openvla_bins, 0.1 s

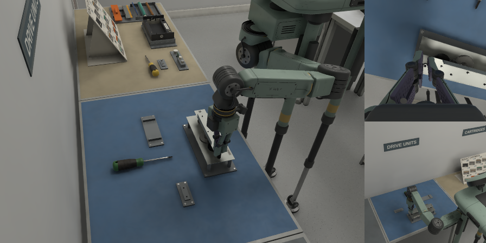R 115 82 996, -3 75 66, -54 -56 63, 8. Base. Camera 814, 2 -76 -66

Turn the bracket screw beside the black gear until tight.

127 128 128 127 128 129 39 128 128 128
